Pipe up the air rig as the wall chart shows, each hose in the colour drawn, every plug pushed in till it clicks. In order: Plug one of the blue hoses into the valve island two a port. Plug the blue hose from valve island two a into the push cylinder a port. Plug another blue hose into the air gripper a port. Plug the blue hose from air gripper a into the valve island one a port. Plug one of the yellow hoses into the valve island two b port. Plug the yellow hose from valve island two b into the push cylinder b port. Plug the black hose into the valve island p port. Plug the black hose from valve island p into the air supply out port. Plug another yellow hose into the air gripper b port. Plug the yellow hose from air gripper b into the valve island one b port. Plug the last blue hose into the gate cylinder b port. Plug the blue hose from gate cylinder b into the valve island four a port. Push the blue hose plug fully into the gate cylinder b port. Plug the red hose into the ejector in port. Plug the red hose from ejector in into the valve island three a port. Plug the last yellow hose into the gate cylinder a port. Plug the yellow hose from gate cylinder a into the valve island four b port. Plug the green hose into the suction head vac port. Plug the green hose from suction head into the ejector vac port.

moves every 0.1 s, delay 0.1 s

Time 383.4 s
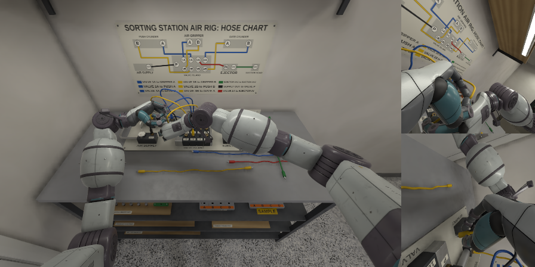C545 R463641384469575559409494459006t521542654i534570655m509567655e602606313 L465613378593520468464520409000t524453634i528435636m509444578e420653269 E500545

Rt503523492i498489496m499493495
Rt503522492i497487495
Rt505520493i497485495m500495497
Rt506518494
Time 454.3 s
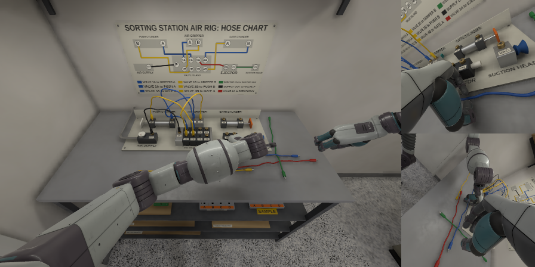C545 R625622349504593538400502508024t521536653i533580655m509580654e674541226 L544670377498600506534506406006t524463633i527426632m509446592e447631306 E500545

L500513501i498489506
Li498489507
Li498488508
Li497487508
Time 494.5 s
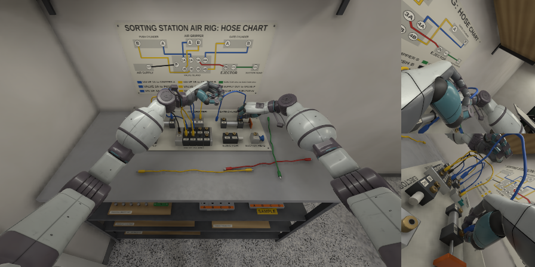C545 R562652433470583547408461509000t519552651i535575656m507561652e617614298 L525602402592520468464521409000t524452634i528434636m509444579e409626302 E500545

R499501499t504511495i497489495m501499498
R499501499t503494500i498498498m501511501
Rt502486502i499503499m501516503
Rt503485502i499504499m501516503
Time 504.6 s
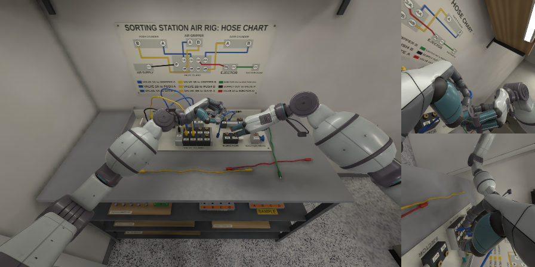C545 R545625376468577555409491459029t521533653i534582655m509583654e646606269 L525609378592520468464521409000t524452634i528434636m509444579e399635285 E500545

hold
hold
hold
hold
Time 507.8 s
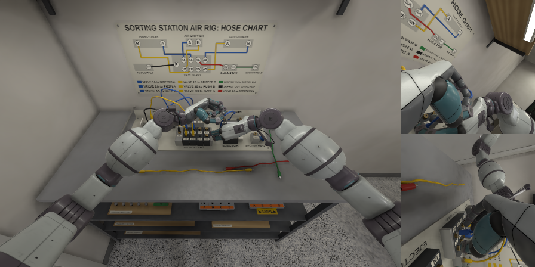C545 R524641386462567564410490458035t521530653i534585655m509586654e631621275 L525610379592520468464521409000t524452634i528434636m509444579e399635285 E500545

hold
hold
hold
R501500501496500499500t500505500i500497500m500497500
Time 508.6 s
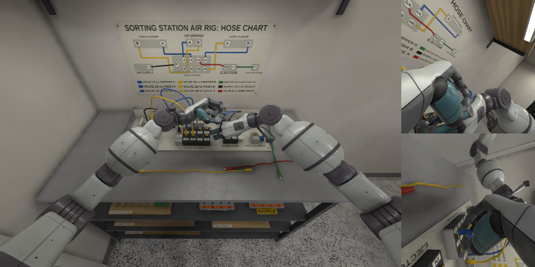C545 R524641386463572559410488458024t521536653i534581655m509581654e630619278 L525610379592520468464521409000t524452634i528434636m509444579e399635285 E500545

Rt500504500i500495500m500495500
Rt500505500i500495500m500495500
Rt500505500i500495500m500495500
Rt500505500i500495500m500495500
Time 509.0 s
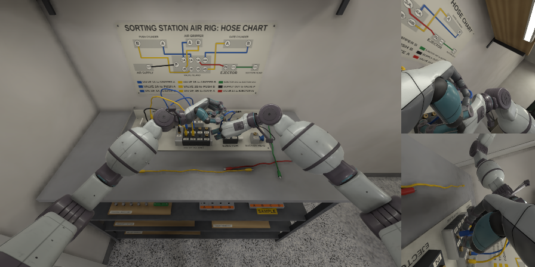C545 R524641386463572558410488458013t522541653i534575655m509575655e630619279 L525609379592520468464521409000t524452634i528434636m509444579e399635285 E500545

Rt500505500i500494500m500495500
Rt500500499i500499500m500495500
Rm500495500
Rt500502499i500498499m500498500
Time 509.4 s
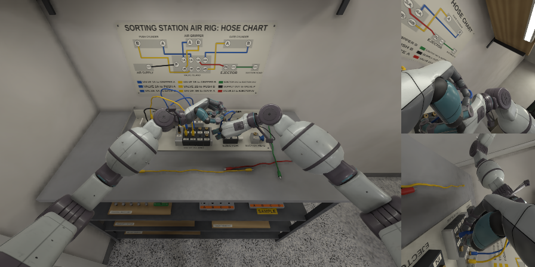C545 R524641386464572558410488458007t521543654i534572655m509569655e630619279 L525610379592520468464521409000t524452634i528434636m509444579e399635285 E500545

Rt501511497i499493498m500497498
Rt502518495i498490497m500495496
Rt502518495i498490497
Ri498489496
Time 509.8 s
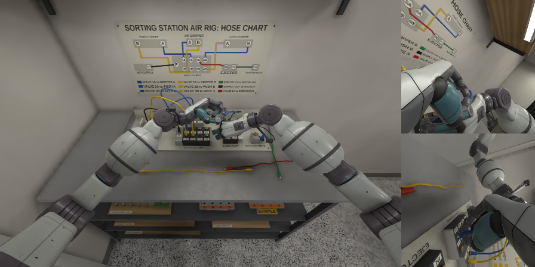C545 R524641386464572558410488458002t521546653i534571655m509566653e630619279 L525610379592520468464521409000t524452634i528434636m509444579e399635285 E500545

hold
Ri497488496m499497499
hold
hold
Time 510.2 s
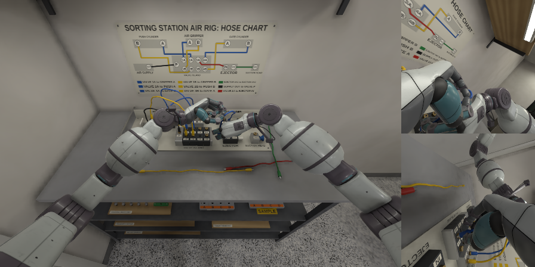C545 R524641386463572558410488458000t520548653i535571655m509565653e630619279 L525610379592520468464521409000t524452634i528434636m509444579e399635285 E500545

hold
hold
Rt503515495m500497499
hold
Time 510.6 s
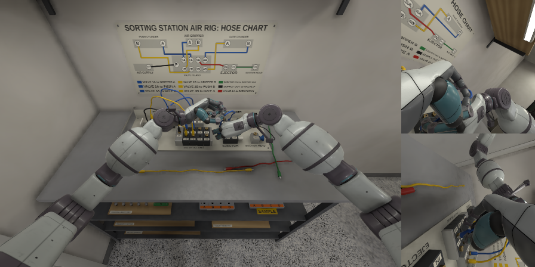C545 R524641386463572558410488458000t519548652i534571656m508564652e630619279 L525610379592520468464521409000t524452634i528434636m509444579e399635285 E500545

Lt503486492i503513491m500500503
L499500501t500507502i499491502m500502508
Lt498521505i496473505m500500510
Lt497529506i495469505
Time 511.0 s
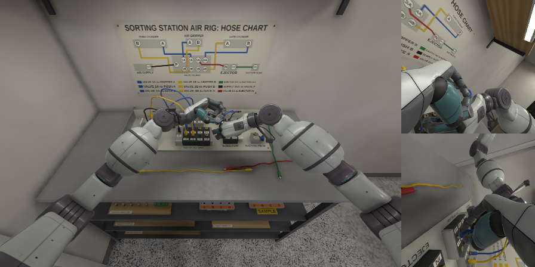C545 R524641386463572558410488458000t519549652i534571656m508564652e630619279 L525610379592520468464521409000t524454635i527431637m509446584e399635285 E500545

L499499500i496471503m500500507
L498499500t500511501i498482500
L491499500i499489500e492497499
L483498500t501500500i500498500e488497496
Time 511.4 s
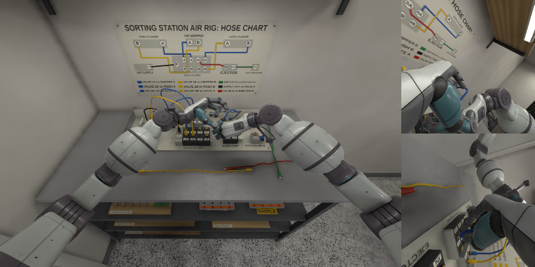C545 R524641386463572558410488458000t519549652i534572656m508563652e630619279 L524609379592520468464521409039t522480640i522396641m509446592e398635285 E500545

L472497500i501507500
R499499500 L465497500500500500500t501500500i501509500
R497498501499504501500 L458499496500500501500
R495498502497509501500 L453503490500499502500i500503500
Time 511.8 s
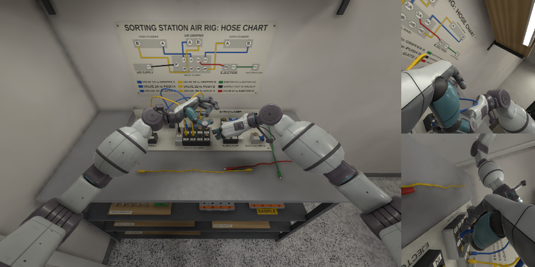C545 R524640386464572559410488459000t519549652i534572656m508563652e630619278 L512608379593521468464521409036t523480640i523402641m509446593e392633282 E500545

R493497502495514502500 L458509482499496507500
R492496502494516502500 L466515476499492513500e445472473
R492495503494517503500t504516495i497487496m500497498 L472519470499490516500
R492495503494518503500 L474523467499490517500
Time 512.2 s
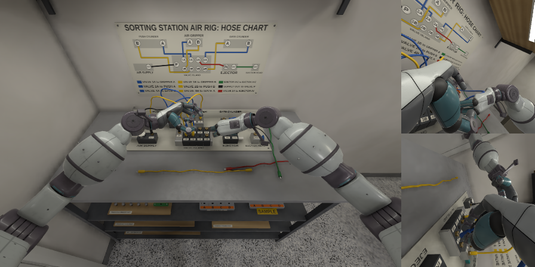C545 R522639387473576559404483478000t519549652i534572656m508563652e630620278 L496613371591532476469516406035t523480640i523403641m509446593e375627271 E500545

R491496503494518503500 L477524470499490517500
R491496504494518503500t504519493i497485495m500495498 L480522475499490517500
R491496504494518503500t504521492i497484494m499494497 L484519481498490517500
R492497504494519503500t505522492m499493497 L489515486498490517500
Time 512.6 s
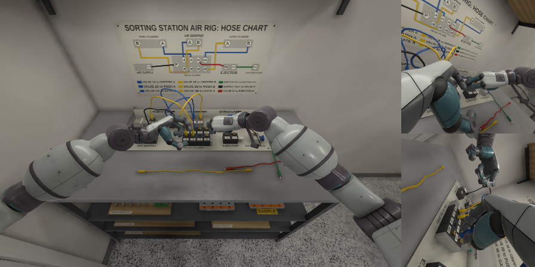C545 R518638389485581557403478505000t519549653i535571656m509563652e627622279 L487623360584553488481508402035t523480640i523403641m509446593e356613261 E500545

R492496505494519503500i496484494 L491512490499490517500
R492496505494518503500 L491512492499490517500
R492496505494518502500 L491512493499489517500
R493497506494519502500 L491513493499489518500
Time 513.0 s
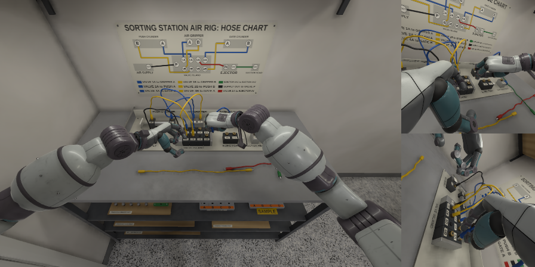C545 R516636390495586552409475532000t518550652i536570656m508562652e620629279 L482629356571571498495503400035t523480640i523403641m509446593e354612257 E500545

R494497506494519502500 L492514493499489518500
R494498506494518502500 L492514493499490518500
R494498507494518502500 L493513493499490518500
R494499508494518502500 L493513493499490517500
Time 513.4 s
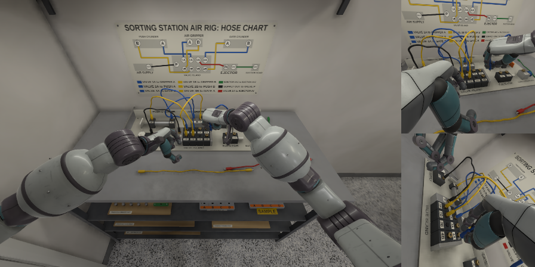C545 R513635392504590543421476557000t518550652i536570656m508562652e609635281 L477635353552585507510502401035t523480640i523403641m509446593e358616258 E500545

R493501513495516502500 L493514494498490516500
R491503520496513501500 L494513494498491515500
R492509528498508500500 L495511496499493513500
R495514532499503500500 L497509496499495511500
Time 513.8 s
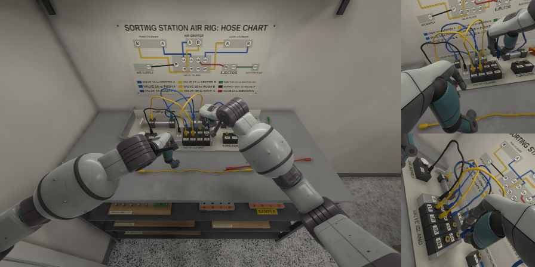C545 R511636399509593535436479574000t518550652i536570656m508562652e596638286 L473641351532594512523504403035t523480640i523403641m509446593e364621263 E500545

R499515528 L499505498499497507500
R500511521
R501507511 L500500500
hold
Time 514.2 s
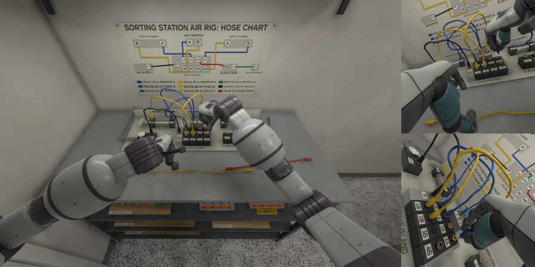C545 R510642409510593534437479575000t518550652i536570656m508562652e591637291 L472642350524596512527506404035t523480640i523403641m509446593e367623265 E500545

R500500500
hold
R501499500
R506489498500498500500
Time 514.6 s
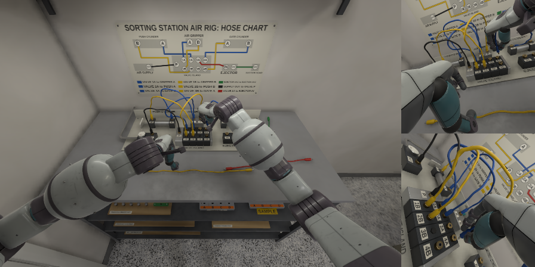C545 R510642409510593535437479575000t518550652i536570656m508562652e591637291 L472642350524596512527505404035t523480640i523403641m509446593e367623266 E500545

R512477495500496500500
R517469493500494500500
R519468492500493500500
R520467492500493500500
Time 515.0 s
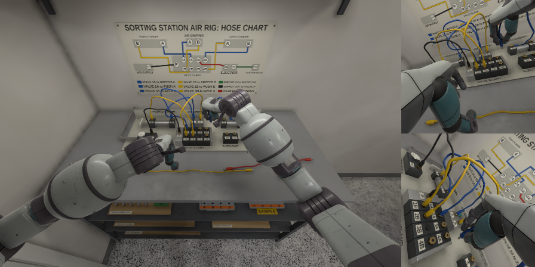C545 R515633407508593536432479570000t518550652i536570656m508562652e596634292 L472642350524596512526505404035t523480640i523403641m509446593e367623266 E500545

R520466493500494500500
R520467492499494500500
R521468492499493500500
R522467492499492500500
